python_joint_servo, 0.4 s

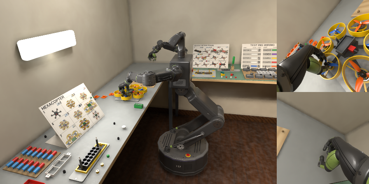R joints 92 86 -64 124 75 -92 54, 398 -393 1010, 1 0 -100, 94 -34 1, 11, tips 17 29 106, 18 65 108, 6 44 74, -10 40 66, -21 39 59. L joints 116 68 -121 119 -110 46 -140, 475 252 886, 5 -1 -100, -94 34 -5, 21, tips 18 -26 126, 24 -62 125, 7 -62 125, -10 -40 66, -22 -39 59. Torso joints 318. Base. Camera -224 1731 1590, 33 -86 -39, -94 -33 -8
right.servo_j([1.611, 1.503, -1.124, 2.167, 1.300, -1.603, 0.949])
right.gripper.move(0.011)
right.move_thumb(0.017, 0.029, 0.106)
right.move_index(0.018, 0.065, 0.108)
right.move_middle(0.006, 0.044, 0.074)
right.move_ring(-0.010, 0.040, 0.066)
right.move_little(-0.021, 0.039, 0.059)
left.servo_j([2.031, 1.186, -2.117, 2.080, -1.916, 0.806, -2.441])
left.gripper.move(0.021)
left.move_thumb(0.018, -0.026, 0.126)
left.move_index(0.024, -0.062, 0.125)
left.move_middle(0.007, -0.062, 0.125)
left.move_ring(-0.010, -0.040, 0.066)
left.move_little(-0.022, -0.039, 0.059)
torso.move(0.318)
base.move(0.000, 0.000, 0.000)

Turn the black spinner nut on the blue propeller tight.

right.gripper.move(0.010)
right.move_index(0.017, 0.065, 0.108)
right.move_middle(0.006, 0.044, 0.073)
left.servo_j([2.046, 1.273, -2.120, 2.100, -1.892, 0.813, -2.527])
left.gripper.move(0.013)
left.move_thumb(0.014, -0.033, 0.124)
